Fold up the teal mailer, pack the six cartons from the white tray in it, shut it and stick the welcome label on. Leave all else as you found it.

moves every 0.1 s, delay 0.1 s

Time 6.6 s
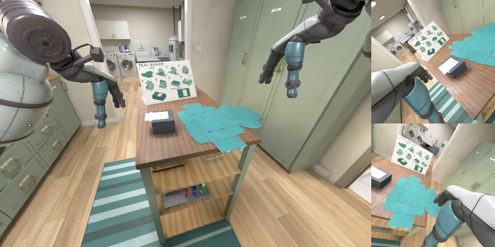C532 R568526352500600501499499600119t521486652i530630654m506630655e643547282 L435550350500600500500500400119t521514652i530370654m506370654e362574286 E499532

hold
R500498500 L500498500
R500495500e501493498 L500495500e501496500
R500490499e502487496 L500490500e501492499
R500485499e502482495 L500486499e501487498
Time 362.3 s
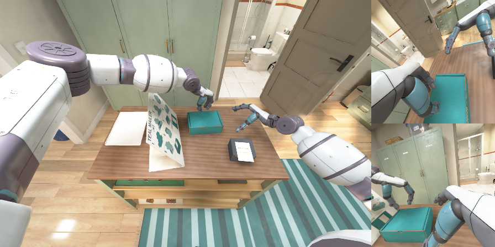C547 R571632382434571526512476596119t521484651i530626654m506630654e649605236 L527634407499600497419497441039t522471653i530411655m506411654e412542339 E500547

R497489464509509488500t500510502m500489500 L493494508500518499500t500499501e496519498
R499492465509509488500t500510501i500496500m500489500 L493495507500518499500t500499500e498521499
R500495469508508489500t500509500i500496500m500495500 L494496508501519499500t500492498i500506499m500503499e501520499
R500498472507507490500t500509499i500495499m500495500 L494496508501518499500t500498500i500502500m500502500
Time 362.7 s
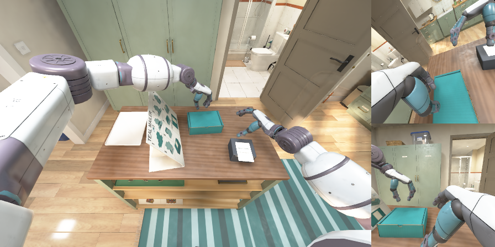C547 R571627368451576544519460590100t521496654i530618655m506616654e641617216 L524631410500600499407500464035t522469653i530414654m506414654e411549338 E500547

R500500476507507491500t500510500i500496500m500495500 L496497506501512499500t500497500m500501500
R500503478506506492500t500504500i500496500 Lt501492499i500505499m500503500
R500505480505505492500t500504500i500494500m500495500 L500501500t500501501i500500501m500501501
R500505482504505493500t500504500m500495500 Lt500498500i500502500m500501500
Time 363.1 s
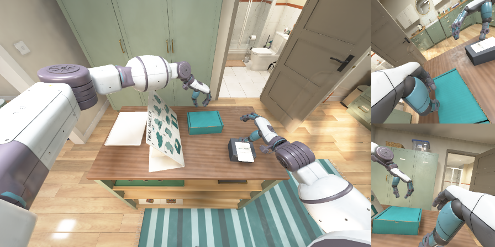C547 R571626358465576555521449584086t522505653i530612655m506611654e630627202 L523630412501600500402501478023t522462652i530419654m506417654e412553338 E500547

R499507482504505494500i500495500m500495500 Lt499506501i500497501
R499506482505505494500t500504500i500494500m500495500
R499505483505505493500t500504500m500495500
R498505483504505493500t500504500i500495500m500495500
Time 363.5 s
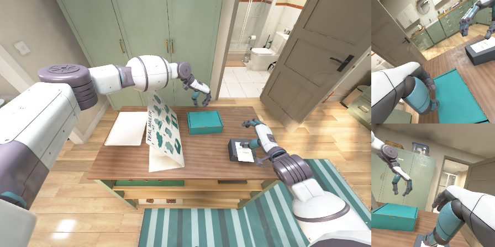C547 R571628352475575561522443579076t522509653i530606655m506606654e620632193 L523630412501600500403501478028t521466653i530417655m506417654e412553338 E500547

R499505482504505494500t500504500i500495500m500495500
R499505482505504494500t500504500i500495500m500495500
R499505482505504494500t500504500i500495500m500495500
R499505483505505494500t500504500i500495500m500495500
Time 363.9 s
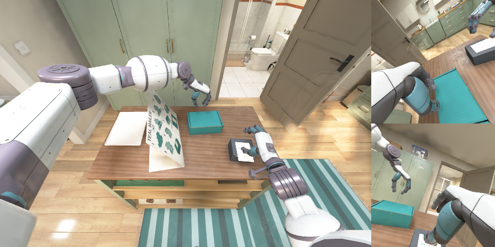C547 R572630344487572568521435573064t522515653i529599654m506599654e603638179 L523630412501600500403501478030t521467653i530417655m506417654e412553338 E500547

R499505483505505494500t500504500i500495500m500495500
R498505483505505494500t500505500i500495500m500495500
R498505482505505493500i500495500m500495500
R499505482505505494500t500505500i500495500m500495500
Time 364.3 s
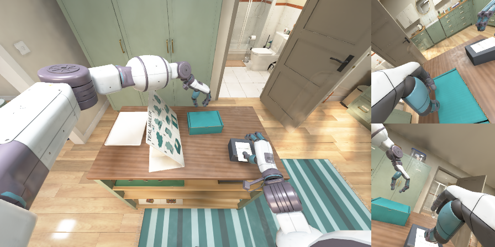C547 R572632337499567574520428566053t522520653i529593655m506593654e584640167 L523630412501600500403501478030t521467653i530417655m506417654e412553338 E500547

R499505483505504494500t500504500i500495500m500496500
R499505483505504494500t500505500i500496500m500496500
R499505483505505494500t500504500i500496500m499496500
R499505483505505494500t500505500i500496500m499496500
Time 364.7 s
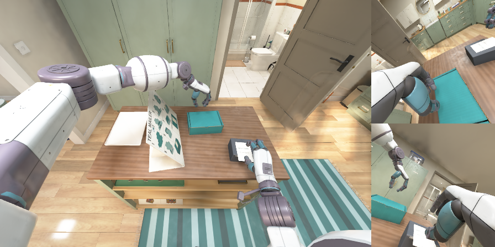C547 R572633329510562578517422560042t522525653i529587654m506587654e563639157 L523630412501600500403501478030t521467653i530417655m506417654e412553338 E500547

R498505483505505494500t500505500i500496500m500496500
R499505484505504494500t500505500
R499503490503503496500t500505500
R500501496t500501500
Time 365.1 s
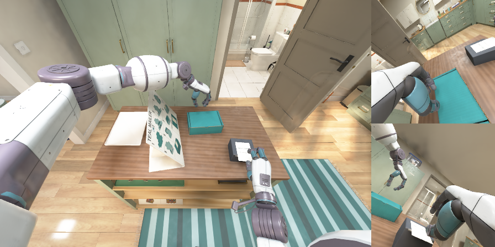C547 R572635323520555581514416553032t522530653i529583654m506583654e540636152 L523630412501600500403501478030t521467653i530417655m506417654e412553338 E500547

R501500500t500506498i500496499m500498499
Rt500502500i501500500m500499500
Rt500504500i500498500
Rt500506499i500497499m500499500
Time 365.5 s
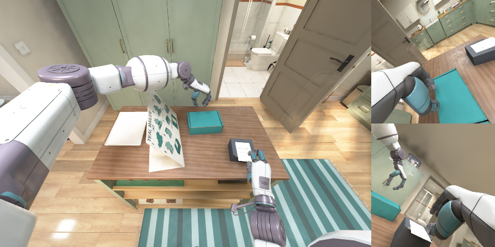C547 R572635322521555581514416553026t522534653i530581654m506582654e539636152 L523630412501600500403501478030t521467653i530417655m506417654e412553338 E500547

Rt499499500i500501500m500501500
hold
R500500500
hold
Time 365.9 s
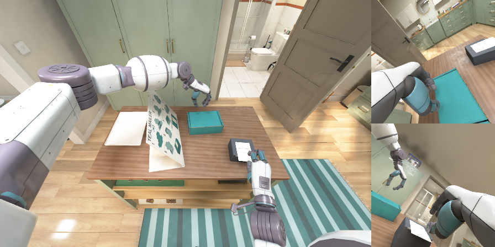C547 R572635322521555581514416553027t521535653i530582654m506582654e540636152 L523630412501600500403501478030t521467653i530417655m506417654e412553338 E500547

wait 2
Lt504499500i500496500m500499501
Lt531487498i501478501m500487504
Lt556462484i504444492m499458505
Lt559440465i507419472m500421491
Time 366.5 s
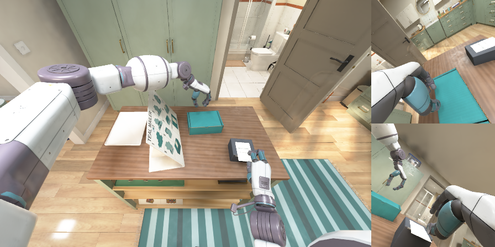C547 R572635322521555581514416553028t521534653i530582654m506583654e540636152 L523630412501600500403501478032t530465654i530410655m506414656e412553338 E500547

Lt532428449i506436470m500413471
Lt495437451i504463473m501445474
Lt484463471i502487487m501477483
Lt488486490i499501501m501492492
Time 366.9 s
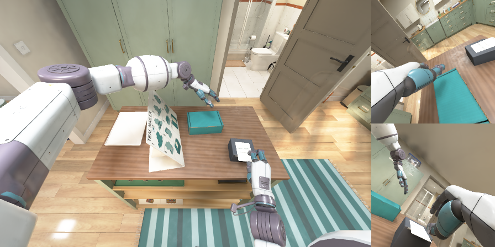C547 R572635322521555581514416553028t521534653i530582654m506583654e540636152 L523630412501600500403501478037t583381598i537328625m506319635e412553338 E500547

Lt498505504i493523520m499518512
Lt495523514i488563535m499575522
Lt482540515i490597527m501619490
Lt467553505i496587511m503603447
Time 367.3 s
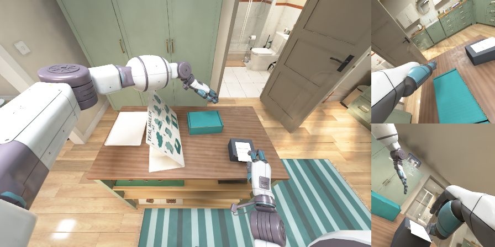C547 R572635322521555581514416553028t521534653i530582654m506583654e540636152 L523630412501600500403501478002t572388605i527366651m506365654e412553338 E500547

Lt464548494i500550498m501554441
Lt474532494i501517497m501513472
Lt485516494i499502500m501502491
Lt493505496i500503499
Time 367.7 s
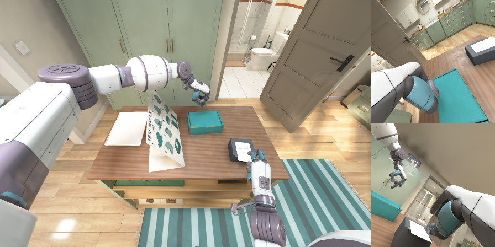C547 R572635322521555581514416553028t521534653i530582654m506583654e540636152 L523630412501600500403501478000t534442604i525433656m508446597e412553338 E500547

R500507500501500500500 Lt497502497i500503499m500500496
R501522501503500500500 Lt499501498i501505499
R501534502503499499500
R501534505503499499500 Li500502499
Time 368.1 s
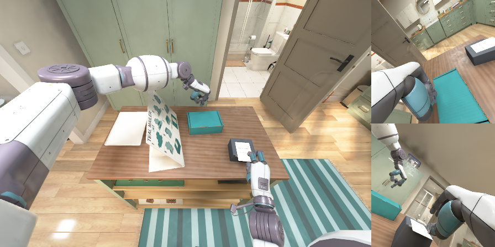C547 R572641322521552583514415551028t521534653i530582654m506583654e532637154 L523630412501600500403501478000t530446600i526439654m508446593e412553338 E500547

R502525506503500500500
R502512504e494503506
R501504502500500500500e508502500 Li500501500
Re511501498 Li500502500
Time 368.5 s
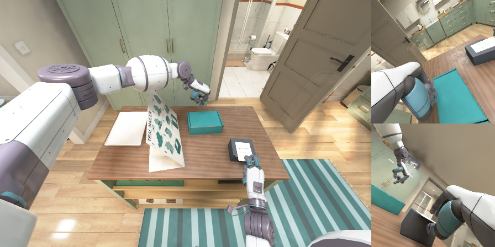C547 R573649325521549584513413548028t521534653i530582654m506583654e528638158 L523630412501600500403501478000t530445600i526440653m508446593e412552338 E500547

Li500501500
Re509500498
R499499500 Li500499500
Re508499497
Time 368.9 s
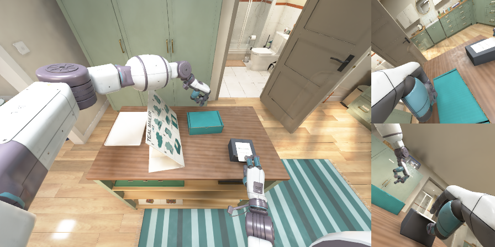C547 R573649324521550584513413548028t521534653i530582654m506583654e531638157 L523629412501600500403501478000t530446600i526440654m508446593e412552338 E500547

hold
Re508500498
hold
Re508500498
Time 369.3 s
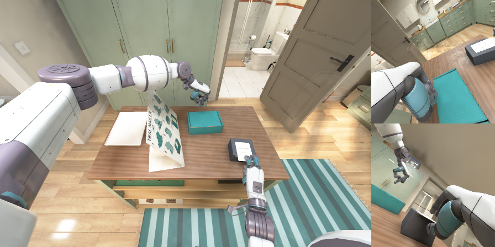C547 R573649325521550584513413548028t521534653i530582654m506583654e534638156 L523630412501600500403501478000t530446600i526441653m508446593e412553338 E500547

hold
Re508500498
hold
Re507500499
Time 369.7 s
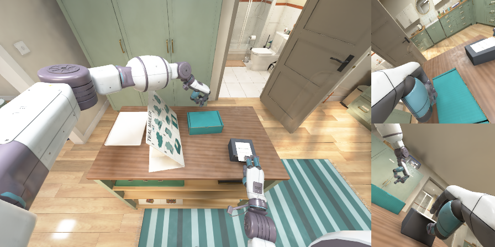C547 R573649324521550584513413548028t521534653i530582654m506583654e536638155 L523630412501600500403501478000t530446600i526441653m508446593e412552338 E500547

hold
Re508500499
hold
Re509499497
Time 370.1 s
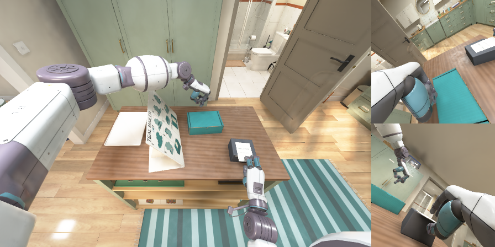C547 R573649324521550584513413548028t521534653i530582654m506583654e539637154 L523629411501600500403501478000t530446600i526441653m508446593e411552338 E500547

hold
Re510499497
hold
Re510500499
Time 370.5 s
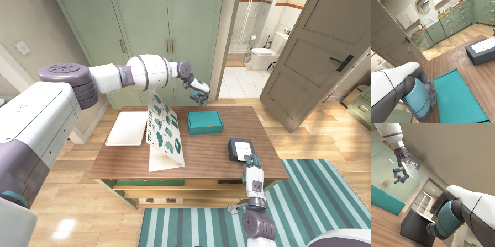C547 R573650325521550584513413548028t521534653i530582654m506583654e543638155 L523631413501600500403501478000t530446600i526441653m508446593e412553339 E500547

Re509500499
Re513499497
hold
Re512499498
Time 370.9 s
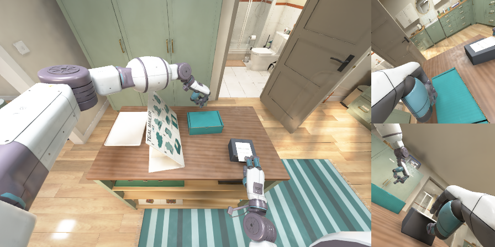C547 R573648324521549584513413548028t521534653i530582654m506583654e547638153 L523629412501600501403501478000t530446600i526441653m508446593e412552338 E500547

Re516498496
Re518499499
Re518499499
Re520498499
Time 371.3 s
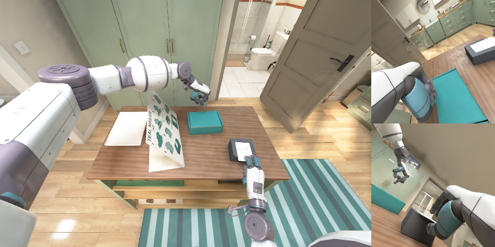C547 R573649324521550584513413548028t521534653i530582654m506583654e554637152 L523629412501600500403501478000t530446600i526441653m508446593e412552338 E500547

Re525497498
Re526497499
Re530496499
Re533495499
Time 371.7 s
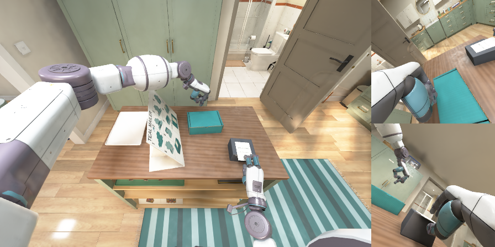C547 R573649326521549584513413548028t521534653i530582654m506583654e562637153 L523629413501600501403501478000t530446600i526441653m508446593e412552339 E500547

Re537495503
Re538494504
R501500507500500499500t500501500e527500510
R502503516t500499500i500501500e508509516
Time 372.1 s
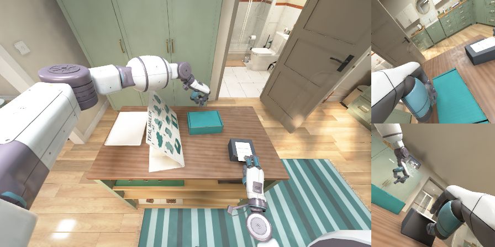C547 R573649324521550584513413548028t521534653i530582654m506583654e576634153 L523630412501600500403501478000t530446600i526441653m508446593e412552338 E500547

R502502521t501500500
R501500519t501504500i500498500m500499500
R500501511t500501500i500499500
R500501503t500504500i500496500m500496500
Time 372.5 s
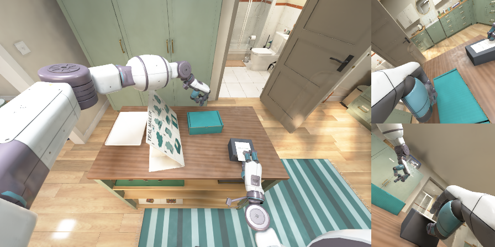C547 R574650332521550584512413548026t522535653i530582654m506582654e577639161 L523630412501600500403501478000t530446600i526441653m508446593e412553338 E500547

Rt499503500i500496500m500496500
R500501498m500496500
R500501498t500503500i500496500m500495500
R500502499t500503500i500496500
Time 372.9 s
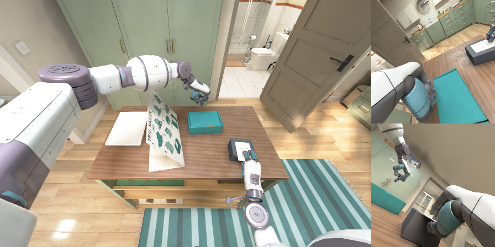C547 R573650333521550584512413548019t521539653i530578654m506578654e577639161 L523630412501600500403501478000t530446600i526441653m508446593e412553338 E500547

R499501499t500503500i500496500m500495500
R499501499t500503500i500496500m500495500
R500501498t500503500i500496500m500495500
Rt500503500i500496500m500495500
